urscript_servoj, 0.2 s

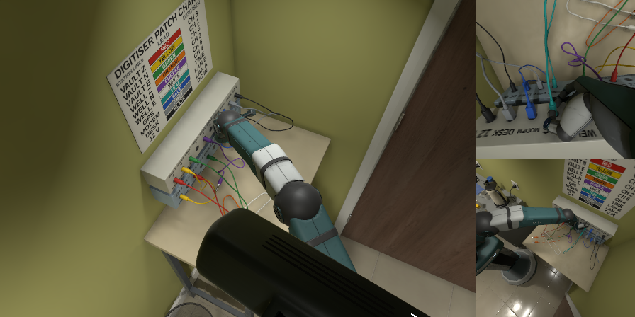R joints -53 57 54 31 -163, 569 633 1086, 71 65 -29, -33 -5 -94, 3, tips 21 33 107, 20 57 108, 6 45 63. Torso joints 713. Base. Camera -100 179 2004, 49 29 -82, 45 -89 -4
servoj([-0.9235, 0.9959, 0.9461, 0.5484, -2.8495])
rq_move(248)
set_thumb([0.021, 0.033, 0.107])
set_index([0.020, 0.057, 0.108])
set_middle([0.006, 0.045, 0.063])
set_torso([0.713])
set_base([0.000, 0.000, 0.0000])

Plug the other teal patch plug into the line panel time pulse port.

servoj([-0.9222, 0.9911, 0.9547, 0.5412, -2.8523])
rq_move(254)
set_thumb([0.021, 0.038, 0.104])
set_index([0.020, 0.052, 0.106])
